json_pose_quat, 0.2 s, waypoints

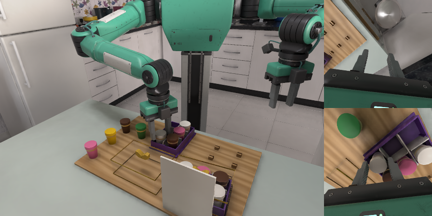R 635 -83 62, 0 0 -100, -63 78 0, 45. L 585 280 170, 1 0 -100, -34 94 0, 45. Base. Camera 1206 45 469, -86 -18 -47, -18 98 -4
{"right": {"position": [0.635, -0.083, 0.062], "rotation": [0.003, -0.332, 0.943, 0.001], "gripper": 0.045}, "left": {"position": [0.585, 0.280, 0.170], "rotation": [0.004, -0.171, 0.985, 0.002], "gripper": 0.045}, "base": [0.000, 0.000, 0.000]}

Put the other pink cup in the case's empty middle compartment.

{"right": {"position": [0.636, -0.085, 0.069], "rotation": [0.003, -0.330, 0.944, 0.001], "gripper": 0.053}}
